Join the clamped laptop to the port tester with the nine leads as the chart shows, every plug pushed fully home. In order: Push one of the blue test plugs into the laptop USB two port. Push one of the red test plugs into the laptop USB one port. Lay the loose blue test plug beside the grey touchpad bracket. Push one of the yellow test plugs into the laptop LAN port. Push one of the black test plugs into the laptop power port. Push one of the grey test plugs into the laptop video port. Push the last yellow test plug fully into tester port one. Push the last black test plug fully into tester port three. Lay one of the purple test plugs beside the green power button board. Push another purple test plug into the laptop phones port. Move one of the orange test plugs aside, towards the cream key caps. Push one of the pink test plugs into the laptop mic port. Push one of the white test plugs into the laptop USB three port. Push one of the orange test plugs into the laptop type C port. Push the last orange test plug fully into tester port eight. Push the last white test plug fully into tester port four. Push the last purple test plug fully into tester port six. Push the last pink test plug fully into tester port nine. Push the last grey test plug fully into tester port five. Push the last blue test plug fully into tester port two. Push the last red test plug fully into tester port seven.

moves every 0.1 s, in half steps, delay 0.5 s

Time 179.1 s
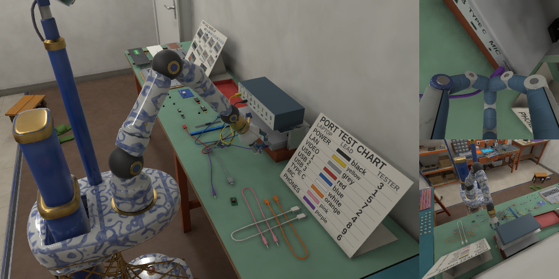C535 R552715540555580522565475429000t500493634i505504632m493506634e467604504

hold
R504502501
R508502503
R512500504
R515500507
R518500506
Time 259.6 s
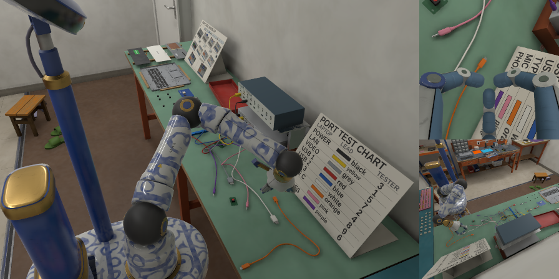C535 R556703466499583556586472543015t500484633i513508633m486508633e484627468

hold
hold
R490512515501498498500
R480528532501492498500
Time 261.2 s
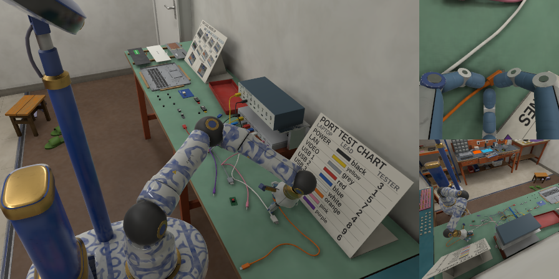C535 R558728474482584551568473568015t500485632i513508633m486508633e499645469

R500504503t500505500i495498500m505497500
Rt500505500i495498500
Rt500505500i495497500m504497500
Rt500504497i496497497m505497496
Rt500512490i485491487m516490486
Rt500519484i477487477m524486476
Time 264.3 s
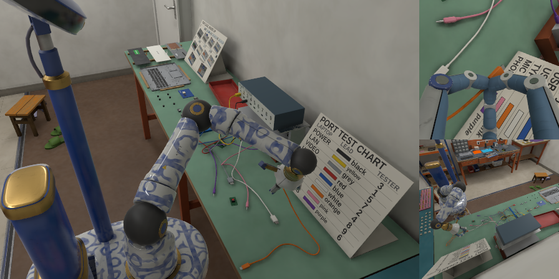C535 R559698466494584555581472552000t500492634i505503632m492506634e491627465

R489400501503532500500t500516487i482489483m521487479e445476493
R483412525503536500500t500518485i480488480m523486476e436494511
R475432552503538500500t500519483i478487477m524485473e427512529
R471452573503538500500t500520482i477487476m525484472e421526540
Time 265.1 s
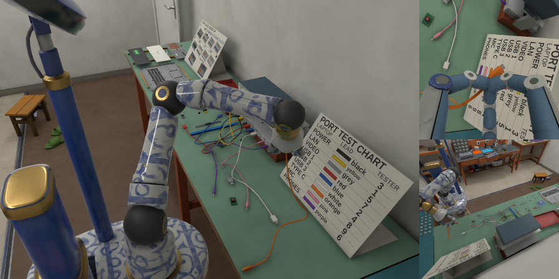C535 R557655460518581555595471513000t500492634i505503632m493506634e471609457

R463526606501534498500e435574538
R466534603503532500500e443576531
R466544598504530498500e451578527
R469552592502528497500e456578524
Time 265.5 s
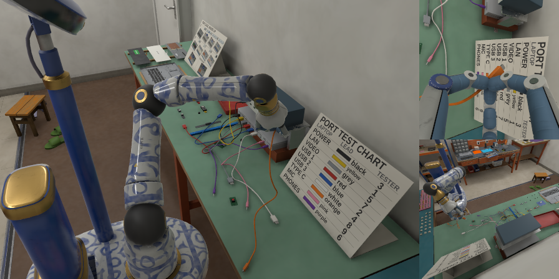C535 R551648477532581549595471487000t500492634i505503632m493506634e455617466

R468562589502528497500e460578519
R469568585502526497500e469578517
R472572582502524497500e479576514
R474572579502524497500e484572510
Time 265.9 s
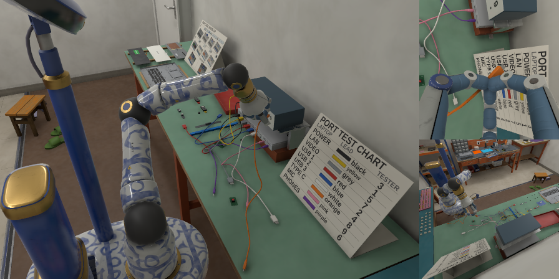C535 R544652499543581540589470465000t500492634i505503632m493506634e442632474

R477574576502522497500e491566508
R479574572502518497500e501560508
R484576569501514498500e511554509
R490574565501510498500e518546509
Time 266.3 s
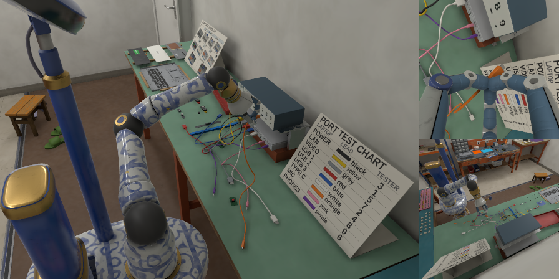C535 R539665518552579531579469447000t500492634i505503632m493506634e434648479

R493572561e518538509
R495570555503502500500e522538507
R498560544
R500546533
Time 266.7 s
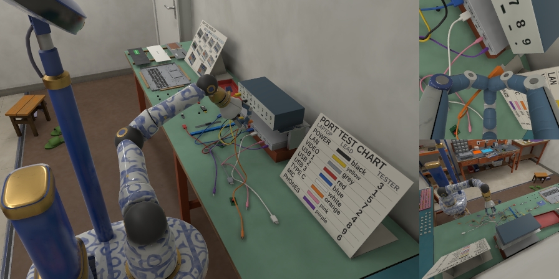C535 R534680534559578523569468435000t500492634i505503632m493506634e432662481

R499524517
Rt500519484i479487478m524485474
Rt500516487i483490484m520487480
Rt500515488m520487481
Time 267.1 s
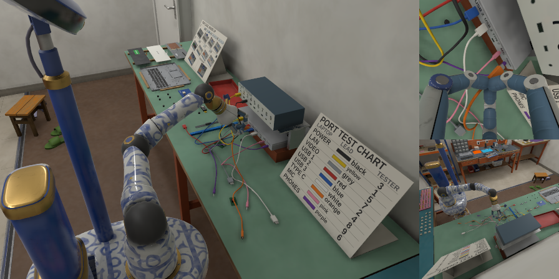C535 R532695546560577520565467431000t500492634i505503632m493506634e436671482

hold
hold
hold
hold
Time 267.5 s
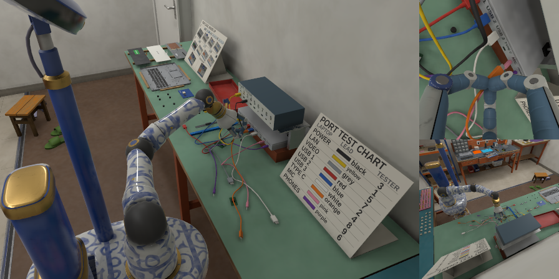C535 R532702551560577520565468431000t500492634i505503632m493506634e438674483

hold
hold
hold
R512514504499504502500
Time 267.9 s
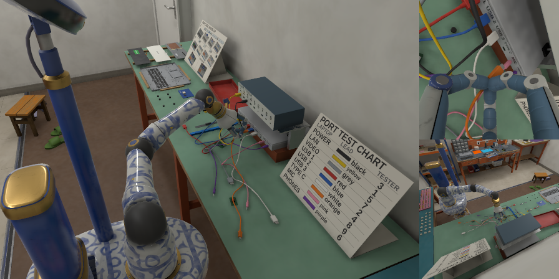C535 R532701551560577521565468431000t500492634i505503632m493506634e438674483

R523530510499506502500
R535546517499508504500
R541550519501510506500
R542540518500508503500t500516487i482489483m521487479
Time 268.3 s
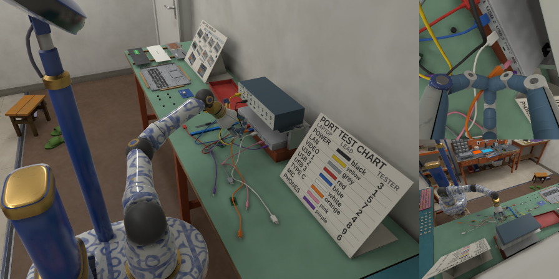C535 R532701551560577521565468431000t500492634i505503632m493506634e438674483

R535526514502504501500t500518485i480488480m523485476
R519510508t500520483i478487477m524484473
Ri479487478m524485474
Rt500516487i482490484m520487480
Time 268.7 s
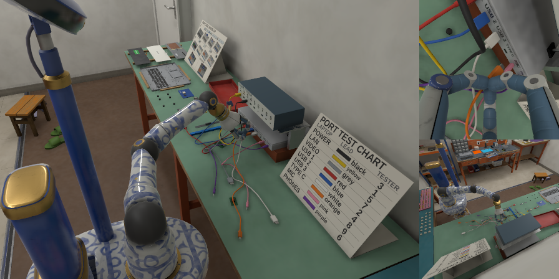C535 R536707553560578518563468429000t500492634i505503632m493506634e444675484

Ri483490484
hold
hold
hold
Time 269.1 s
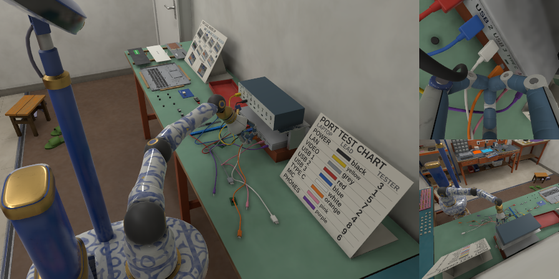C535 R543713556559579516560469426000t500492634i505503632m493506634e454675485

hold
R503500500
R504502501503500500500
R507502501507502498500e496512499
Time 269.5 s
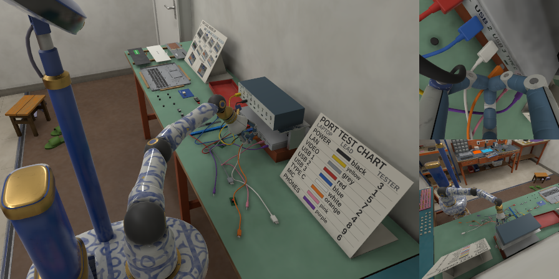C535 R543713556559579516560470426000t500492634i505503632m493506634e454675485

R509502502
R510502500
R510502500
R510504500
R512502501i482489483m521486479
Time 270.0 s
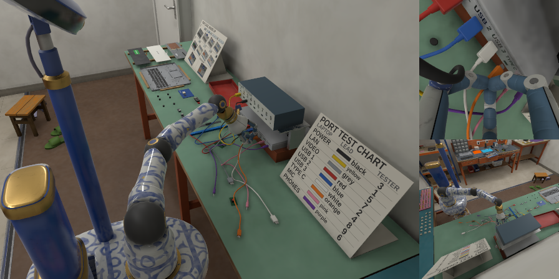C535 R544713556559579517560470426000t500492634i505503632m493506634e454675485

R512502504t500518485i480488480m523485476
R515500504t500520483i478487477m525484473
R518500504t500521482i477486475m526484471
R519502505
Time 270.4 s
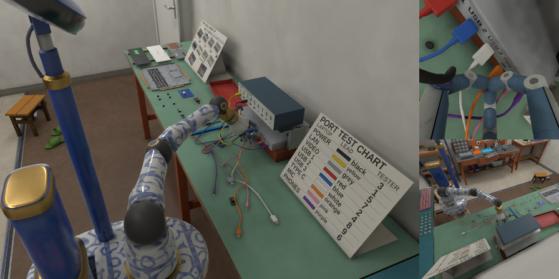C535 R545713556560578518560471425000t500492634i505503632m493506634e454677484

R521502506
R502500501500500500500
hold
R503502500
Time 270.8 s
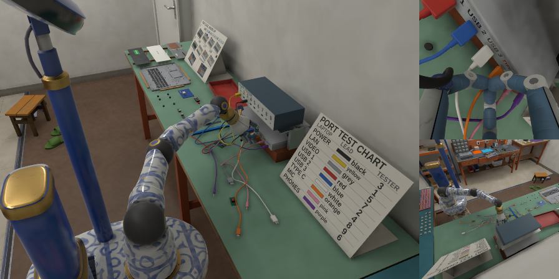C535 R546714557560578518560471425000t500492634i505503632m492506634e456676485

hold
R504502501
hold
hold
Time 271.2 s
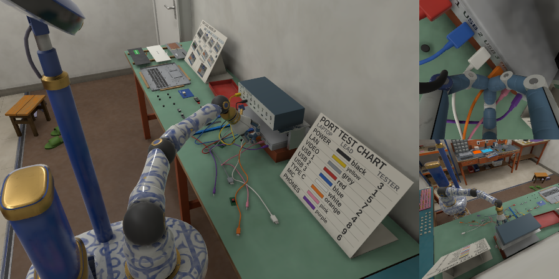C535 R547713557560578518560471425000t500492634i505503632m492506634e457676485

R503502500
R498502499
hold
Rt500519483i479487478m524484474
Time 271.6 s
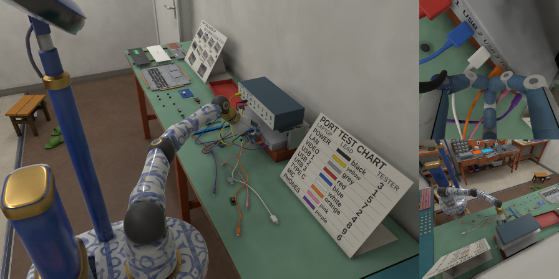C535 R547714557560578518560471425000t500492634i505503632m492506635e457676485

Rt500520482i478487476m525484472
Ri477486475m526483471
R498500499
Rt500518484i480488479m523485475
Rt500509491i490494490m513491486
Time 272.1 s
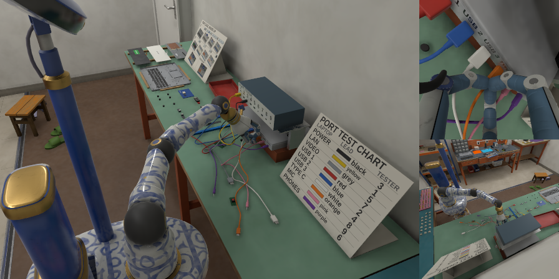C535 R547714556560578518560471425000t500492634i505503632m493506635e456676485

Rt500498497i502501498m500498495
Rt500495499i506503501m496501498
Rt500494499i507504501m495501498
Rt500494501m495501500
Ri503502501
Rt500496501m499500501
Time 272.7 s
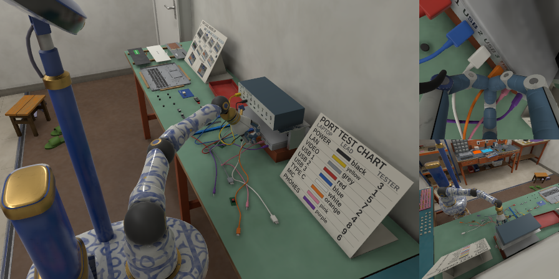C535 R547714556560578518560471425000t500492634i505503632m493506635e456676485

R497494500
R494482501t500495501m499501501
R488468499t500494501i502501500m498502500
R485456496t500496501m498501500
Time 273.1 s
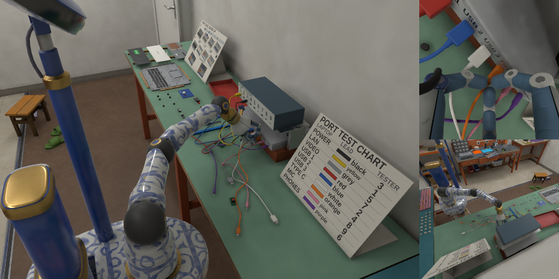C535 R547714556560578518560471425009t500488632i511506632m489506632e456676485

R484454495t500501500
R482458496
R488470496t500503500
Rt500502500
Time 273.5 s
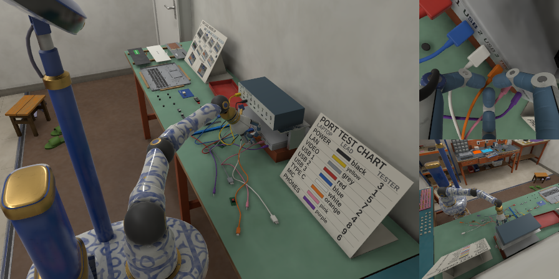C535 R547713556560578518560471425012t500486632i512507633m488507633e456675485

hold
Rt500501500
hold
R500492490500508500500e497506500
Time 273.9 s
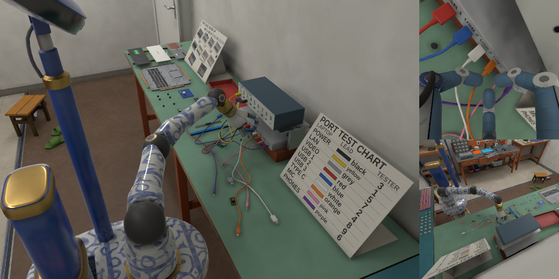C535 R543704556560578518560472425016t500483633i514508633m486508633e452670485

R499480472500520500500e499500502
R499468446499534502500e493496499
R499458423499546502500t500499500
R497462406499550502500
